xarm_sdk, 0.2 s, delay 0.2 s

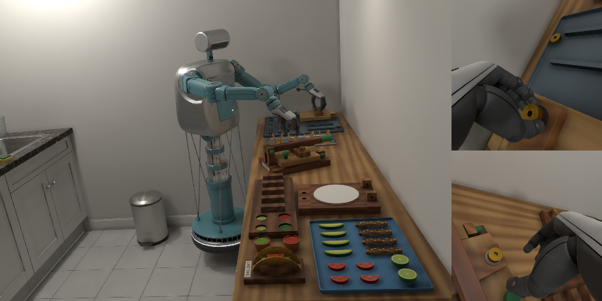R 702 -375 187, 4 16 -99, 97 -25 -1, 28, tips 14 17 124, 15 77 125, 6 43 74. L 546 471 89, 0 2 -100, -100 9 0, 21, tips 15 -26 125, 25 -61 126, 7 -63 125. Base. Camera 1432 -2074 734, -52 80 -31, 85 51 -11
right.set_servo_cartesian([702.5, -375.1, 186.5, -179.7, -9.6, 75.3])
right.set_gripper_position(252)
right.move_thumb(14.5, 16.9, 124.2)
right.move_index(14.8, 77.5, 125.4)
right.move_middle(6.2, 43.2, 73.7)
left.set_servo_cartesian([545.9, 471.3, 89.3, 179.8, 1.1, -95.1])
left.set_gripper_position(185)
left.move_thumb(15.4, -26.1, 124.6)
left.move_index(24.5, -60.8, 125.8)
left.move_middle(6.8, -63.1, 125.0)
base.move(0.0, 0.0, 0.0)

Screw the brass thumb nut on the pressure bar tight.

right.set_servo_cartesian([702.9, -375.1, 186.1, -179.7, -9.5, 75.3])
right.set_gripper_position(250)
right.move_thumb(14.6, 17.3, 124.2)
right.move_middle(6.2, 43.3, 73.9)
left.set_servo_cartesian([545.7, 470.9, 89.2, 180.1, 0.5, -139.3])
left.set_gripper_position(56)
left.move_thumb(15.7, -39.3, 121.5)
left.move_index(23.1, -53.8, 123.6)
left.move_middle(6.5, -58.5, 123.2)
